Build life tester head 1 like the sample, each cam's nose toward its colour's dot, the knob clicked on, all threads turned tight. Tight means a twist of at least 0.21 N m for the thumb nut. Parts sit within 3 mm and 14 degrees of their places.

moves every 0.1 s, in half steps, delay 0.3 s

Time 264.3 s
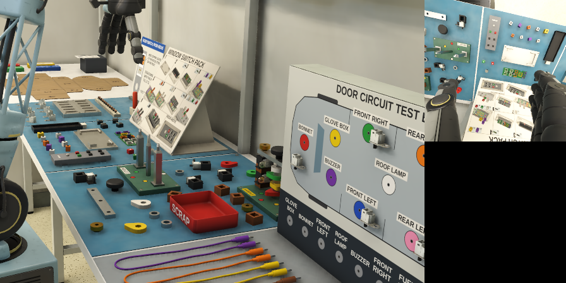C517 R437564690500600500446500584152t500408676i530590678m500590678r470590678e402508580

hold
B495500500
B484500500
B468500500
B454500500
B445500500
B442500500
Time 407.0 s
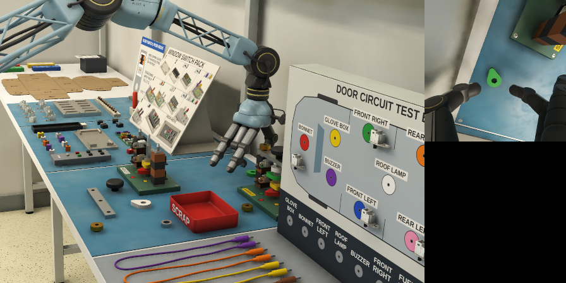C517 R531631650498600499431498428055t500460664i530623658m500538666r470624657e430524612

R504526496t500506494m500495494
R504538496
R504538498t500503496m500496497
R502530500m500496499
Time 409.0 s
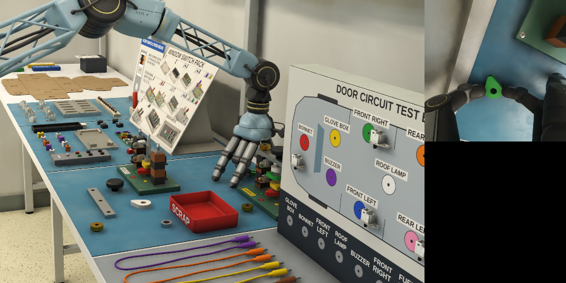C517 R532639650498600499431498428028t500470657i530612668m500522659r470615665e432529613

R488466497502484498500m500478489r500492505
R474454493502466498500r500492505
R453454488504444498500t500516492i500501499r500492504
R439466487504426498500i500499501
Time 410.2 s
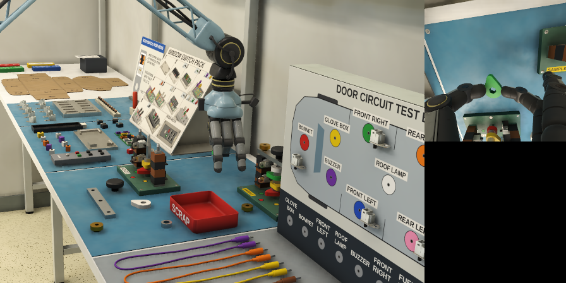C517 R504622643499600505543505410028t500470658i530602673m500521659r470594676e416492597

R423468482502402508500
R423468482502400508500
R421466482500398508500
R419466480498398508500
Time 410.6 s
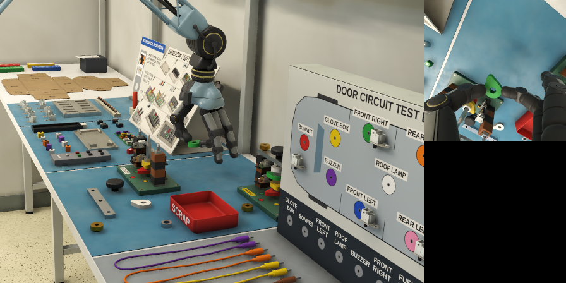C517 R488615639493600504591508459028t500470658i530601674m500521659r470594676e412481586

R419466480498398508500
R431472483498412508500
R447478488496432506500
R466486494496456504500
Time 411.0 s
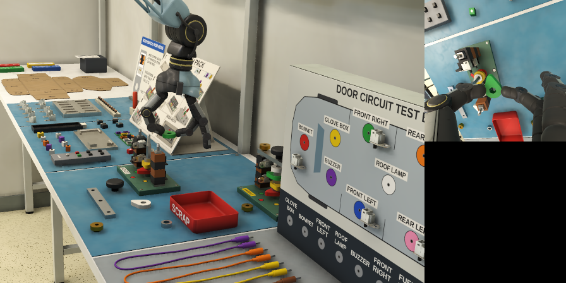C517 R471608635488599497594512531028t500470658i530600674m500521659r470594676e406473577

R478492495498472504500
R490494496500486502500
hold
hold
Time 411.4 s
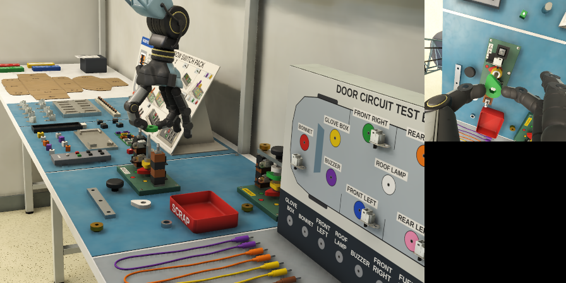C517 R463605632488599491576515563028t500470658i530600674m500521659r470594676e403470574

Rt500516491i500499500m500479490
hold
hold
R500510500500504502500i500497501
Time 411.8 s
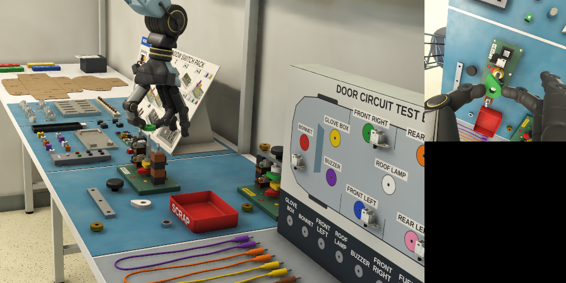C517 R462605632488599490574515565028t500470658i530600674m500521659r470594676e402470573

R500522500502508504500
R500534500i500496502
R500538498
R498534498
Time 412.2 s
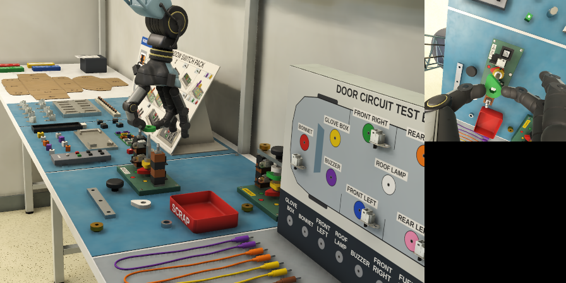C517 R462607632486599491576516563027t500470658i530597675m500521660r470594676e404471574

R500528500
R500522500
R500522500
R500532500
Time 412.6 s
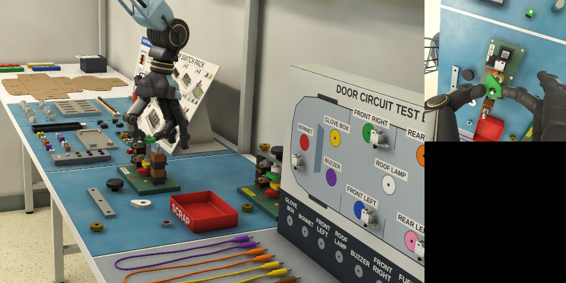C517 R462614632486599492576516562027t500470658i530595677m500521660r470594676e407473576

R500540500
R500536500
R500524500
R500512500
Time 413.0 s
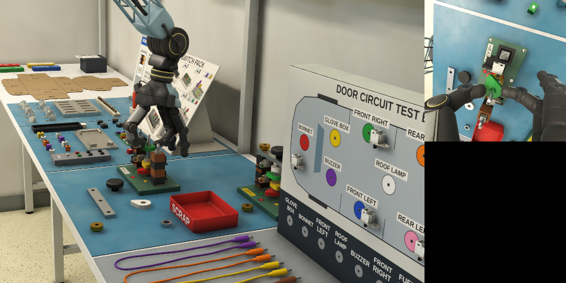C517 R462620632486599492576516562027t500470658i530595677m500521660r470594676e409476578

R500504500
hold
hold
Rt500509496m500489496
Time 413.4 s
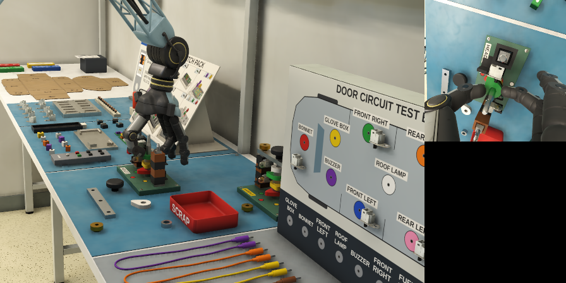C517 R462624632486599492576516562028t500470658i530595677m500521660r470594676e411477579

Rt500501500m500499500
Rt500499500m500501500
hold
Rt500498500m500501500
Rt500498500i500502499m500502500r500502499
Rt500495500i500505497m500507500r500506498
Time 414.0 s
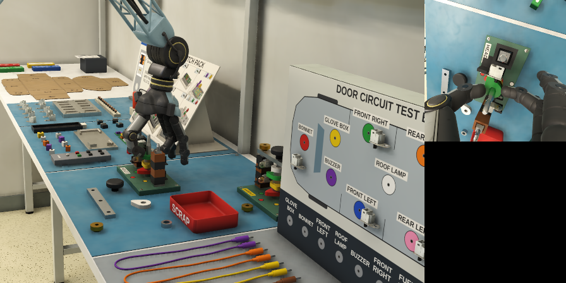C517 R462624632486599492576516562029t500470659i530595677m500522660r470594676e411477579

Rt500493500i500517491m500510500r500518491
Rt500495500i500519489r500518490
Rt500499500i500518488r500516490
Ri500512491r500515489
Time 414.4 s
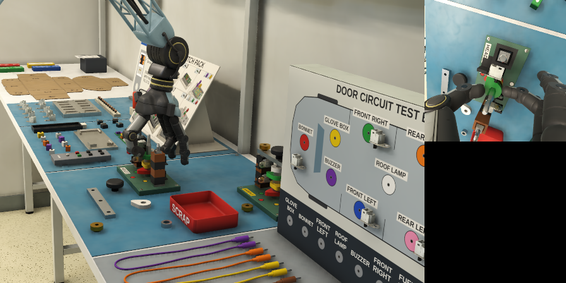C517 R462624632486599492576516562035t500467658i530597675m500526660r470598675e411477579

R500498500i500511491r500512491
R500492500t500501500
R500484500
R500472498i500502498r500501499
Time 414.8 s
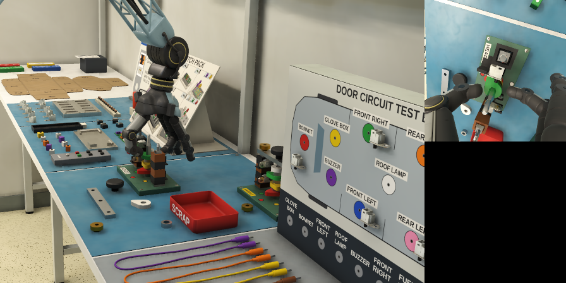C517 R462624632486599492576516562045t500464658i530618662m500532660r470619662e411477579

R500462498
R503450482502488498500i500501499
R512442451504470496500r500502498
R518446415506450494500
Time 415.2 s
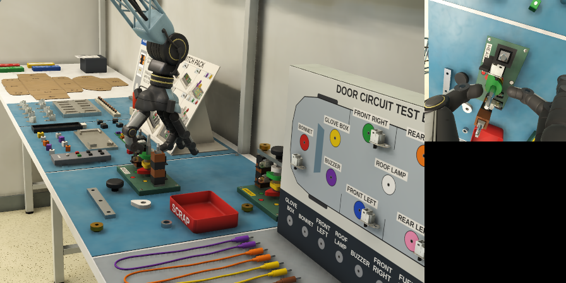C517 R462620632486599492576516562044t500465658i530624658m500532660r470624658e408475577

R523462391508436494500
R524482383510432494500
R525498385510432496500
R523508391510436496500
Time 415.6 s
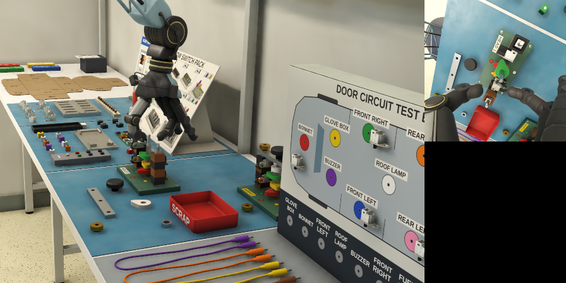C517 R465609620492599492558511581044t500465658i530624657m500532660r470623659e402466564

R523518399510440498500
R522522405510444498500
R522534409508446500500
R520546411508448500500
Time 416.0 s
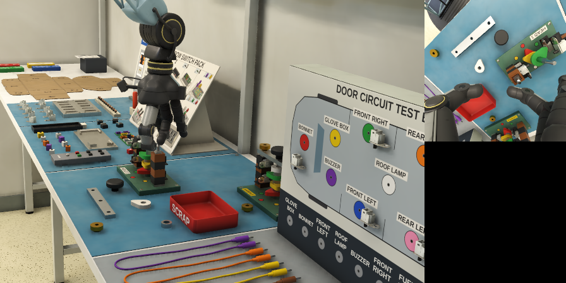C517 R470609597498600498514502599044t500465658i530624657m500532660r470623659e400462549

R520558413510448502500
R520566415510450502500
R518568421508454502500
R515556441506464502500
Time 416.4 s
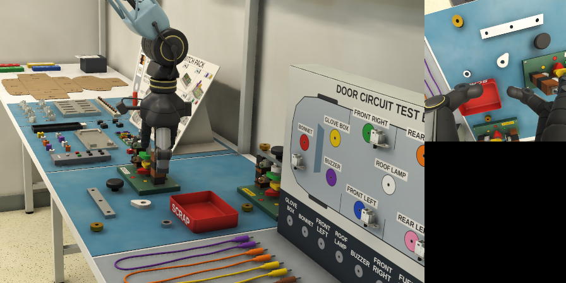C517 R474615580498600503480497598044t500465658i530624657m500532660r470623659e405463541

R510540459504476502500
R505524476502484500500
R503514486500490500500
hold
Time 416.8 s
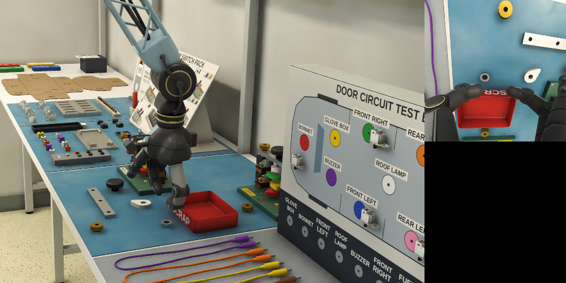C517 R479629564495599509448490584044t500465658i530624657m500532660r470623659e418470527

R500502498
hold
hold
hold
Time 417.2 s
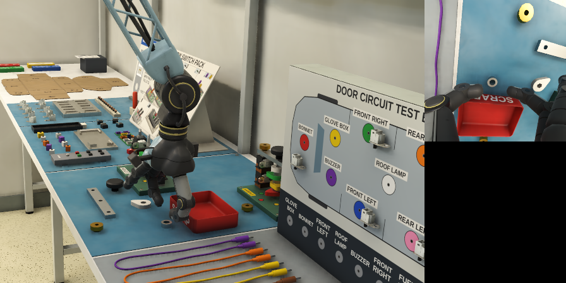C517 R479632561494599509442489581044t500465658i530624657m500532660r470623659e420471525

R500510498m500497500r500502498
R500522496t500503500m500495500
R502532496m500495500
R502530498t500504500m500495500
R500522500t500506500m500495500
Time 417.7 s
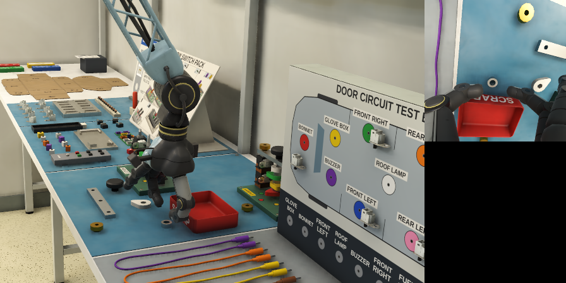C517 R479633560494599508443489581043t500465658i530624657m500531660r470623659e421472525

R500514500m500495500
Rm500495500
Rt500504500m500495500
Rm500495500
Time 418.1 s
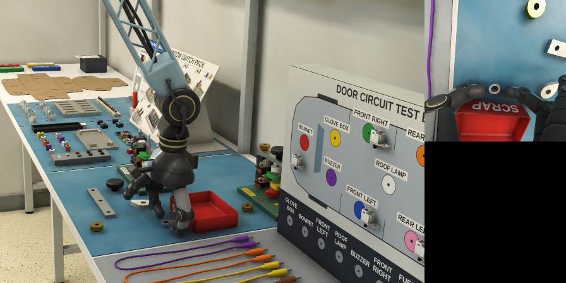C517 R479639560494599509443489581032t500469658i530624657m500525660r470622659e425475525

Rt500504500m500495500
Rt500504499m500495500
Rt500505499m500495500
Rt500502498m500496498r500502498
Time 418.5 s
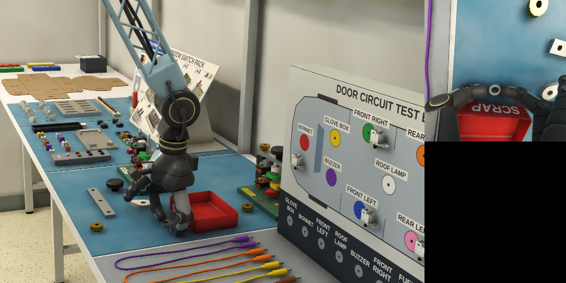C517 R479639560494599509443489581023t500473659i530624657m500520660r470622659e425475525

Rt500507496i500495505m500488493r500499500
Ri500493506m500487492r500496503
Rt500506498i500493506m500490496r500496503
Rr500499501
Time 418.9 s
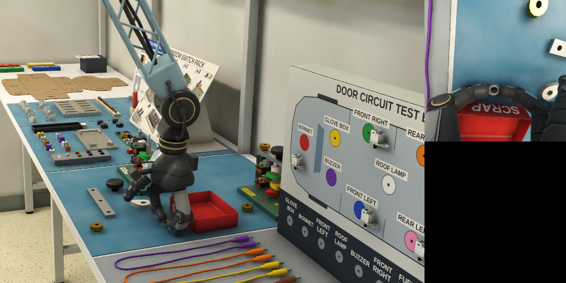C517 R479639560494599509443489581018t500476658i530624657m500517661r470622659e425475525

Rt500507497i500499501m500489495r500501499
Ri500501499m500488494
Rt500509496i500501499m500486493
Rr500497502
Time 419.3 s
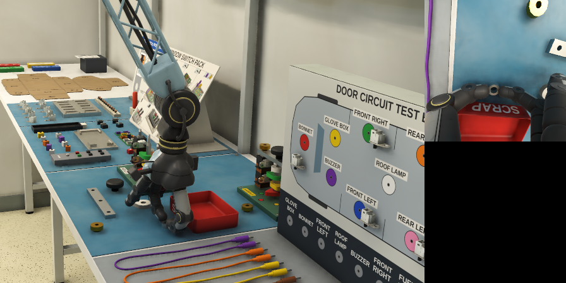C517 R479639560494599509443489581016t500477658i530614666m500516660r470614666e425475525

R498492500t500510496i500497502m500485493r500495504
R498478502i500496503m500484492r500494504
R497462514500494500500t500511495i500495503m500483491
R494450532500486498500t500512494i500496503m500482490r500499500
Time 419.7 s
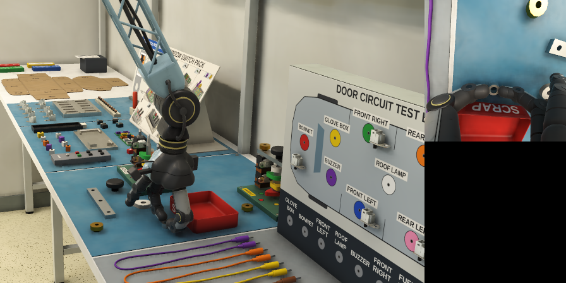C517 R479639560494599509443489581015t500477658i530615665m500515660r470614665e424474525

R483442565498474498500t500513493i500497502r500497501
R476438595498462498500i500496502m500482490r500495503
R473440613498454498500t500514492i500498501m500481489r500493504
R471442615498452498500i500497502m500480488r500493504
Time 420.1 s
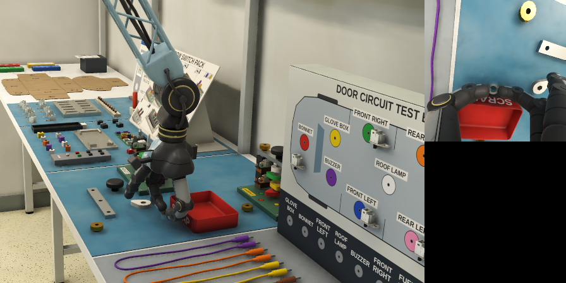C517 R478631564494600508437490577014t500477659i530610669m500514660r470609669e418470528

R469442614498452496500t500515492i500495503m500479488
R471442615498452496500i500495503m500479487r500496502
R471446615498452496500t500516491i500497501m500478487r500496502
R471450615500452498500i500497501m500477486
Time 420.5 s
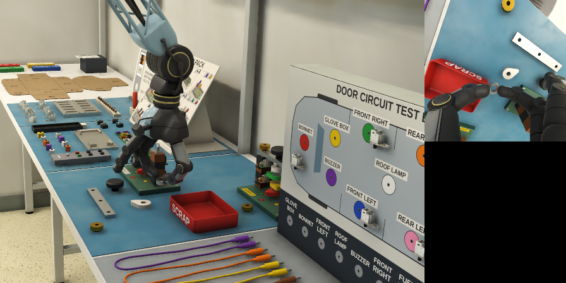C517 R472618587494600504415493553014t500477659i530607671m500514660r470602673e411466536

R469460616500450498500t500516490i500497501m500477485r500496502
R471474611500452496500i500495502
R478488593500462496500i500494503r500497501
R483496567502474498500
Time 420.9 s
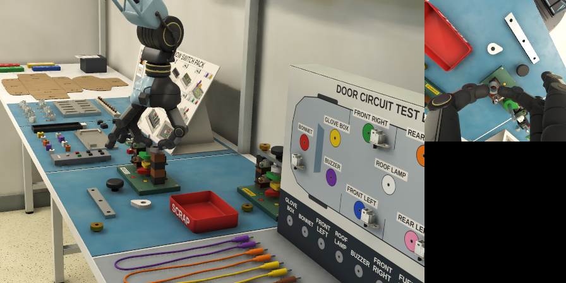C517 R466607612496600501402496520014t500477659i530601673m500514660r470598675e410466544

R490498541502484500500
R493498522502490500500
R496500510
hold
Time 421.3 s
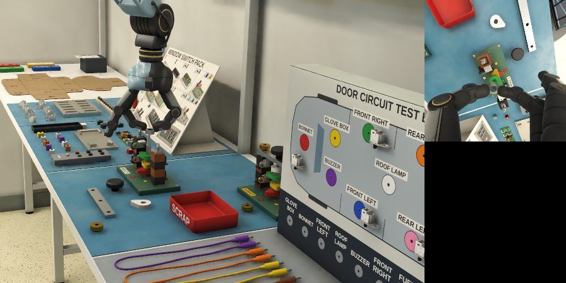C517 R461604629498600500400498495014t500477659i530595676m500514660r470595676e412468550

hold
R500500500
hold
hold
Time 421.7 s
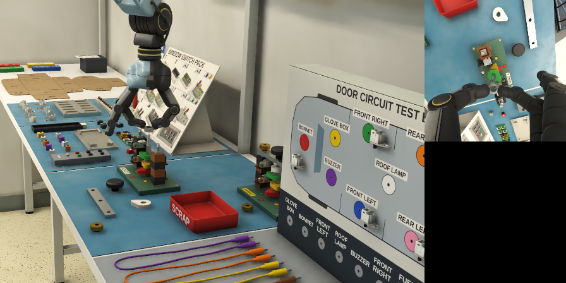C517 R461604631498600500400498492014t500477659i530595676m500514660r470595676e413468550

R500512500496498492500
R500526500491498484500
R498536500
R498536500498500494500
R502532496
